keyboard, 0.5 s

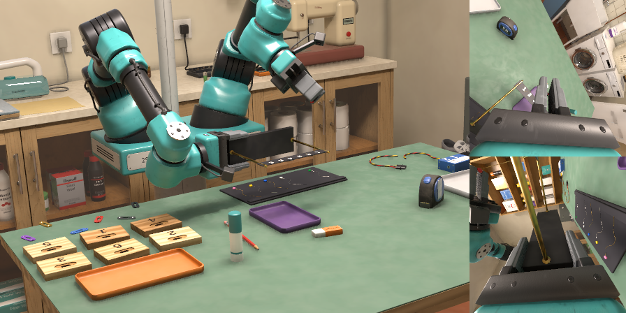R -11 470 1719, 85 1 53, -1 100 0, 60. L 158 342 1684, 60 56 -57, -31 -50 -81, 7. Camera 1401, -1 27 96, 100 5 0

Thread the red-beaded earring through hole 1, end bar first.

R> x10 L> f17 x2
